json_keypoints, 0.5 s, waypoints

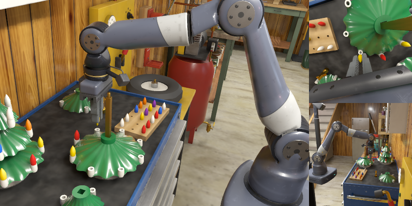R 547 194 98, 0 0 -100, -26 97 0, 12. Base. Camera 89 762 529, 40 -79 -46, -87 -49 9
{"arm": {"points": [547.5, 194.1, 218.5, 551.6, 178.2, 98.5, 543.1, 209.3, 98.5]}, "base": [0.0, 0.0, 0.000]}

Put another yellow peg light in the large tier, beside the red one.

{"arm": {"points": [547.3, 193.3, 208.5, 550.4, 180.3, 88.5, 543.5, 206.8, 88.5]}, "base": [-0.1, -0.3, 0.000]}
